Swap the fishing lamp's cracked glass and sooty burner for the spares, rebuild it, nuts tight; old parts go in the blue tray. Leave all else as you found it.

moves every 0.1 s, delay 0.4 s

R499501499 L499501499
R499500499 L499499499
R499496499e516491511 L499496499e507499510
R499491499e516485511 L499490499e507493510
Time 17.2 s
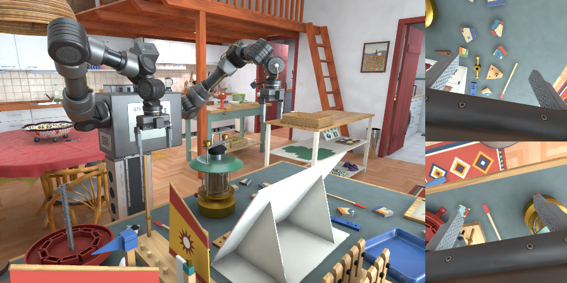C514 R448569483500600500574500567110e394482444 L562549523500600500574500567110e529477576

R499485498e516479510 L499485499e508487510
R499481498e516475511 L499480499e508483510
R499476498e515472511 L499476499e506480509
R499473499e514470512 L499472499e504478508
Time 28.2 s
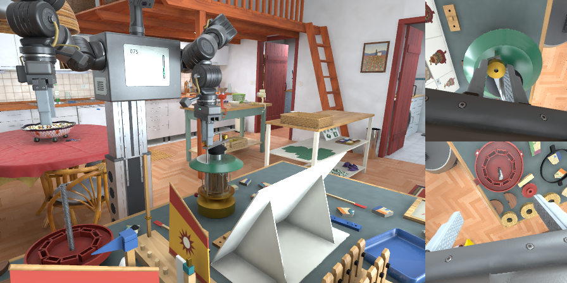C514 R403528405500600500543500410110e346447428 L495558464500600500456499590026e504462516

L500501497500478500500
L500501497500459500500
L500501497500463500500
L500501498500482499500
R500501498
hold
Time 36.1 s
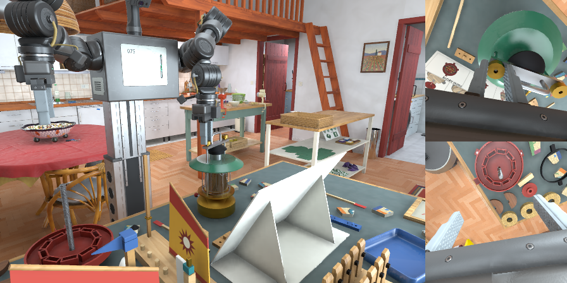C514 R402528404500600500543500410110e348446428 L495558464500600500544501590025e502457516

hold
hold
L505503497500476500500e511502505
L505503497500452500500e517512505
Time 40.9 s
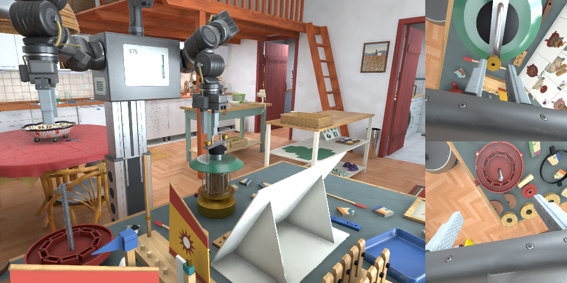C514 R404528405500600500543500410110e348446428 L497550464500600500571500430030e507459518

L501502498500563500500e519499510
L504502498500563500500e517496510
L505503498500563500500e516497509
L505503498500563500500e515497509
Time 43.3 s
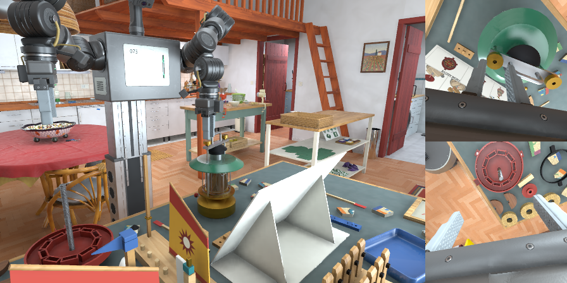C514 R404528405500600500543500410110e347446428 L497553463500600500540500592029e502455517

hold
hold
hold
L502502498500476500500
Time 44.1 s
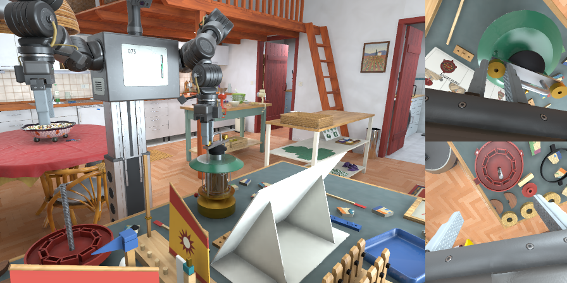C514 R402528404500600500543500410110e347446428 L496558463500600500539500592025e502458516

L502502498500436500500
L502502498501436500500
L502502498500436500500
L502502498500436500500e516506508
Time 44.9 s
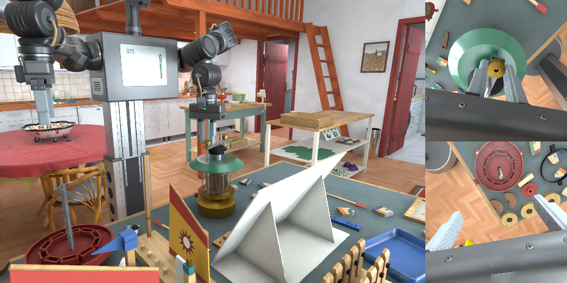C514 R402528404500600500543500410110e348446428 L496558463500600500405500532025e509469517

L503502498500435500500e509495506
L503502498500435500500e509495506
L503502498500436500500e508493506
L503502498500436501500e508497505
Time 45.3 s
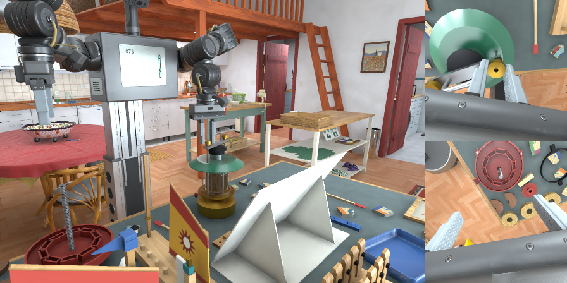C514 R402528404500600500543500410110e349446427 L496558463500600500413500450025e510470517

L503502498500437501500e506495504
L503502498500437500500e505495504
L503502498500436500500e505495504
L503502498500436500500e505495504
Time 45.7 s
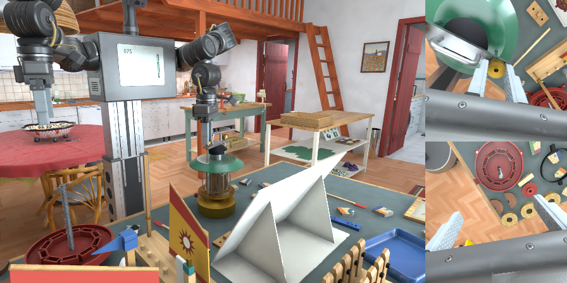C514 R402528404500600500543500410110e350445427 L495558463500600500481500402025e511470517

L503502498500436500500e505494504
L503502498500436500500e505494504
L503502499500436500500e505494504
L503502499500436500500e505494504
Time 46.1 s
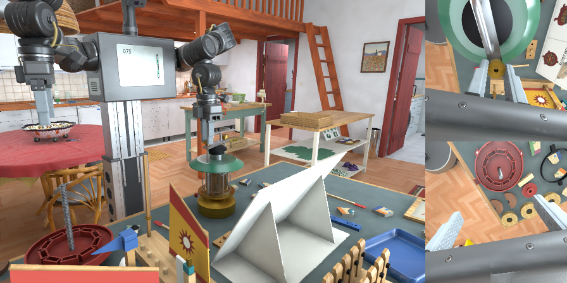C514 R403528404500600500543500410110e351445427 L495557463500600500560500420025e511470518

L503502499500440500500
L502502499500459500500e506497504
L502502499501481500500
hold
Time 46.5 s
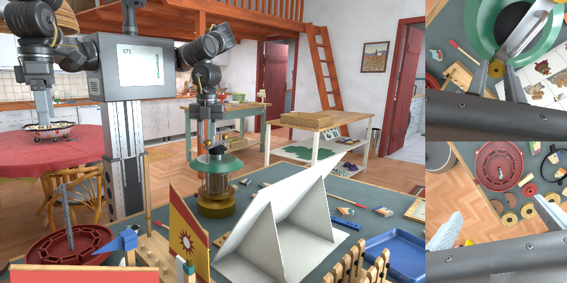C514 R402528404500600500543500410110e351445427 L496557463500600500600500492025e511470518

hold
hold
L502502499500501500510
hold
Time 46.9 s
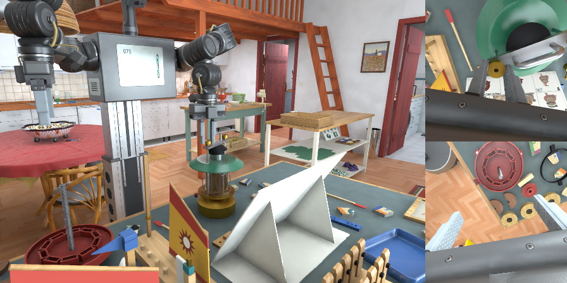C514 R403528404500600500543500410110e351445427 L496557463500600500592500539025e511471518

hold
hold
L500497497501514500500
L499490497501537500500
L499482496500557500500
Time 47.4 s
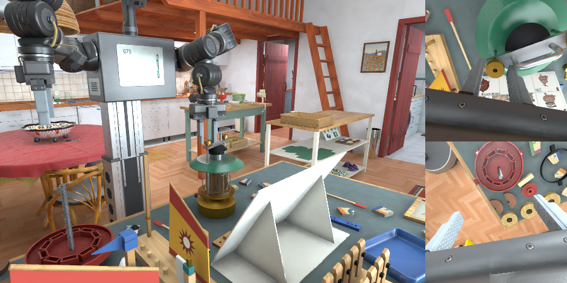C514 R403528404500600500543500410110e351445427 L496557463500600499592500539035e512471518

L498479497500566500500e498464508
L497483498500567499495e497465508
L496492498500566499500e497471507
L496498497500564500500
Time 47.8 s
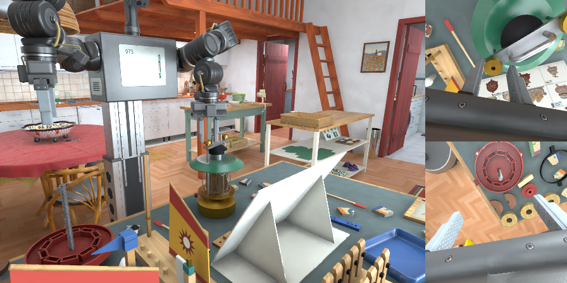C514 R404528404500600500543500410110e351445427 L497555463500600500599500511035e511469518

L496501496501563500500e504486507
L496501496501563499500e509491508
L496500496500563499500e512494508
L497500497500563500500e515494510
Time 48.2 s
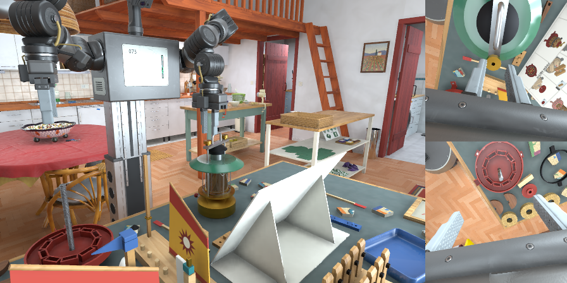C514 R404528405500600500543500410110e348446428 L497550464500600499572500430030e506458518

L499501497500563500500e517497510
L501502498500563500500e518497510
L503502498500563500500e518498510
L504503498500563500500e517496510
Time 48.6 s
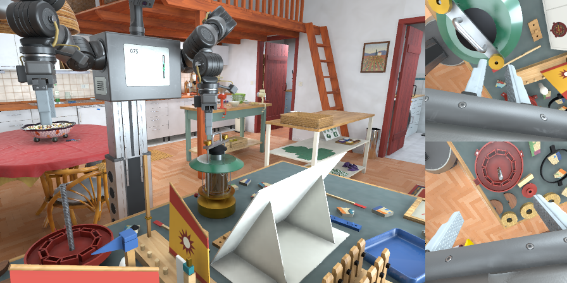C514 R403528404500600500543500410110e346447428 L496549463500600500496500400030e503455517

L503503497500563500500e515497509
L503502497500563500500e514496509
L503502498500563500500e513496508
L503502498500562501500e511493508
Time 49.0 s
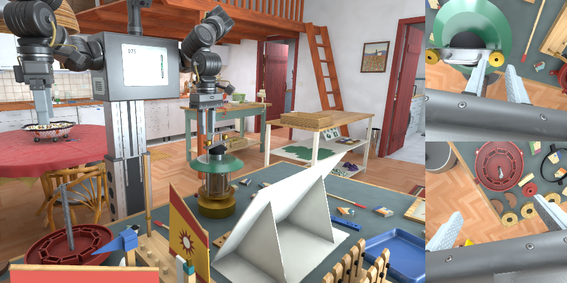C514 R402528404500600500543500410110e346446428 L495549463500600500423500436030e504455518

L502502498500563501500e510494507
L502502498500563500500e511496507
L501502497500563500500e510496507
L501502497500563500500e508494506
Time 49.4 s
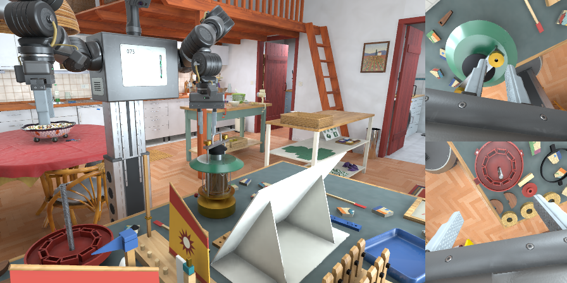C514 R402528404500600500543500410110e348446428 L496549463500600500401500514030e505455518

L501502497500563500500e508494506
L499501497500563500500
L499502497500563500500
L499504498500551499500
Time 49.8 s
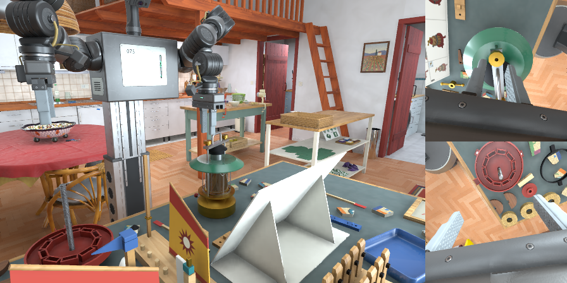C514 R403528404500600500543500410110e349446428 L496549463500600500444500583030e505455518

L498508498500529499500
L498512498
L498516497
L498518496501499500500
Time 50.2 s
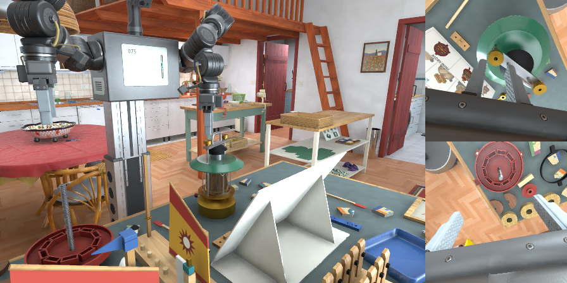C514 R404528405500600500543500410110e348446428 L497550463499600500524501597030e503453518

L498517496
L499517498501500500470
L501511498
hold
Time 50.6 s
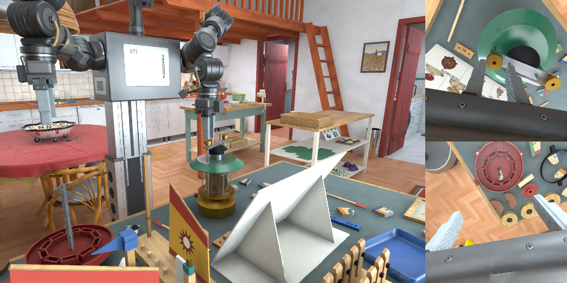C514 R403528405500600500543500410110e346446428 L497553463500600499539501592030e501454517

L502502499
L502502499500486500500
L502502498500463500500e527511510
L502502498500443500500
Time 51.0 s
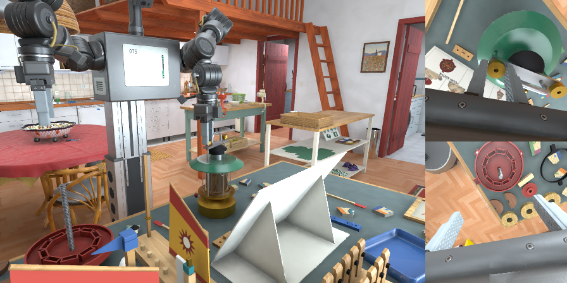C514 R402528404500600500543500410110e346447428 L496557463500600500539500592026e501457516

L503502498500435501500
L503502498500433501500
L503502498500433500500
L503502499500432500500
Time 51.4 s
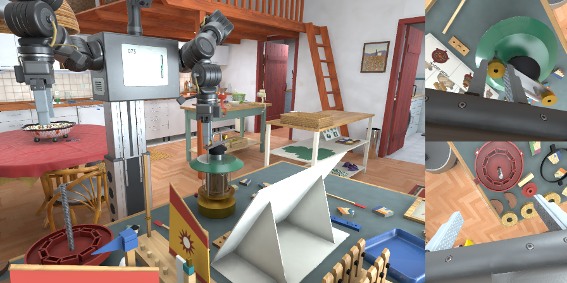C514 R402528404500600500543500410110e347446428 L496557463500600500500500600025e505461516

L503502499500433500500
L503502499500433500500e516506508
L503502499501433500500e511498507
L502502499501433500500e510495507
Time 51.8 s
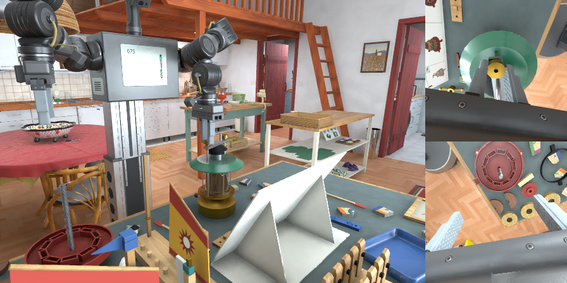C514 R402528404500600500543500410110e348446428 L496557463500600500430500571025e508466517

L502502499500433500500e511496507
L502502499500433500500e511497507
L502502499500433500500e509496506
L502502499500433501500e509495506
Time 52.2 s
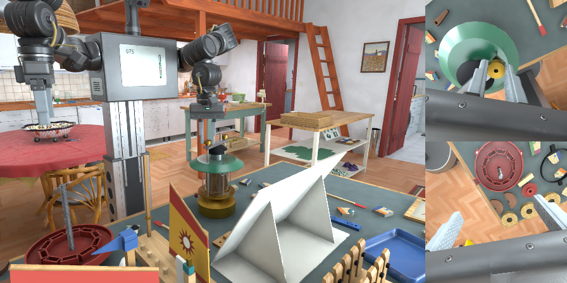C514 R402528404500600500543500410110e349446428 L496557463500600500400500490025e510470517

L502502499500433501500e508495505
L502502499500433500500e508496505
L502502498500433500500e507495505
L502502498500433500500e507496505
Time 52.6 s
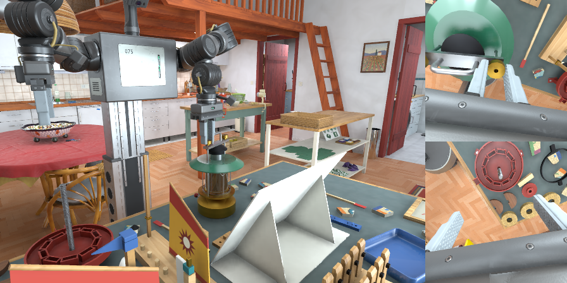C514 R403528404500600500543500410110e350446427 L496557463500600500445500417025e510470517

L502502498500433500500e507495505
L502502498500433500500e507495505
L502502498500433500500e507496505
L502502498500433500500e506497504
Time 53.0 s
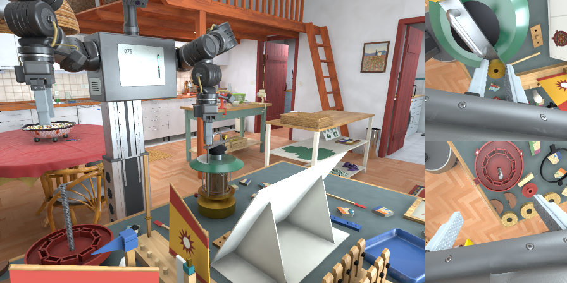C514 R403528404500600500543500410110e350445427 L496557463500600500529500404025e511470517

L502502498500433500500e505494504
L502502498500446500500
L503502498500470500500
hold
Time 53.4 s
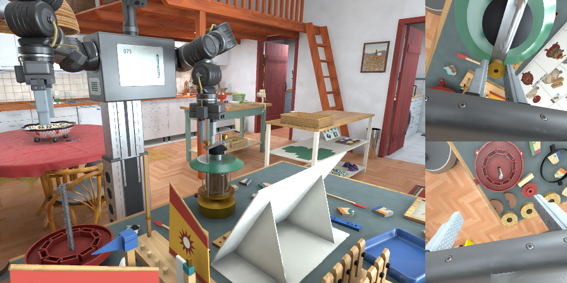C514 R402528404500600500543500410110e351445427 L496557463500600500592500462025e511470518

hold
L502502498500500500500
hold
L502502498500500500510
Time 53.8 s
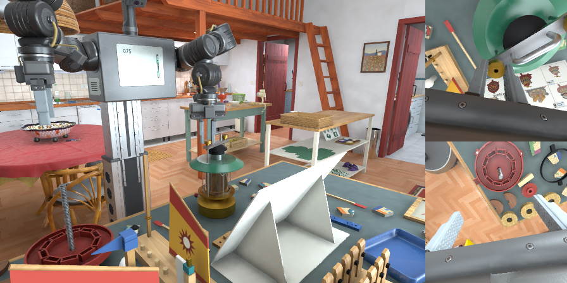C514 R403528404500600500543500410110e351445427 L496557463500600500598500520025e511471518

hold
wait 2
L501501497500505500500
L500493497500525500500e501481504
L499485497501548500500e498471505
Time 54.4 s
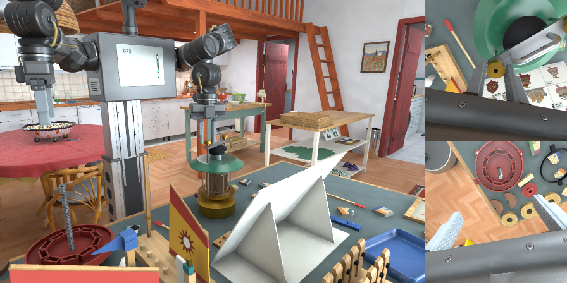C514 R403528404500600500543500410110e351445427 L496557463500600500598500521034e512471518

L498479497501563500500e497464507
L498480497500567500500e497464508
L496487497500566500500
L496495497500565499500
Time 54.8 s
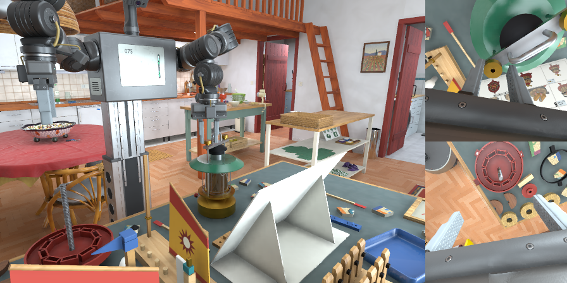C514 R404528405500600500543500410110e351445427 L497557463500600499599500511035e511470518

L495500496500564499500
L496501496500563499500e509490508
L496500496500563500500e513493509
L497501497500563500500e516497509
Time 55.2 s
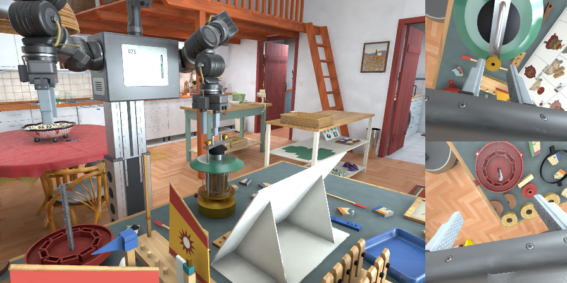C514 R404528405500600500543500410110e348446428 L498550464499600500574500433035e507458518

L499501498500563500500e517496510
L501502498500563500500e517497510
L503502498500563500500e517496510
L504503498500563500500e515496509
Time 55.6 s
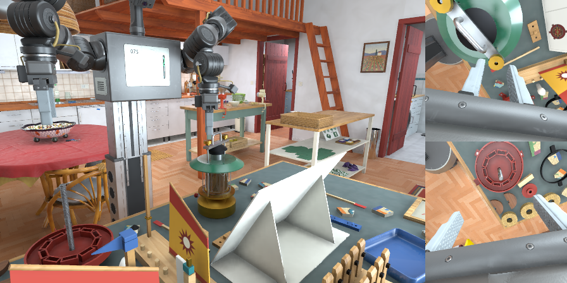C514 R403528404500600500543500410110e346447428 L497549463500600500499500400035e503455518

L504502498500563500500e515496509
L503502498500563500500e513495508
L503502497500563500500e512495508
L503504497500563500500e511496507
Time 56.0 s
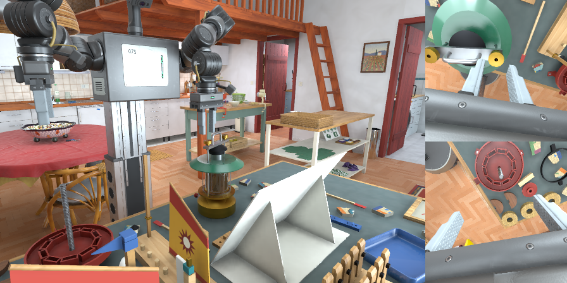C514 R402528404500600500543500410110e346447428 L495549463500600500425500434035e504455518

L502511497500564500500e513503506
L501519498500566500500e514509504
L501523498500567500500e514513503
L501522497500563500465e513512503
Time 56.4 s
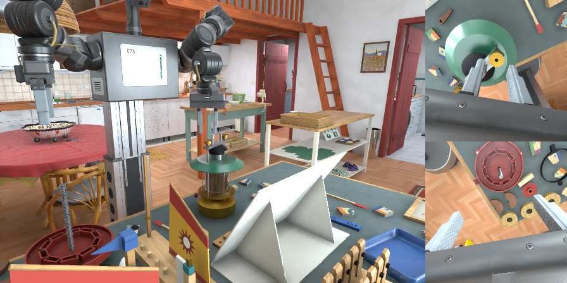C514 R402528404500600500543500410110e348446428 L496549463500600500401500512035e504455518

L501514497500543500500e512507504
hold
L500502498501504500500
L500502498501496500500
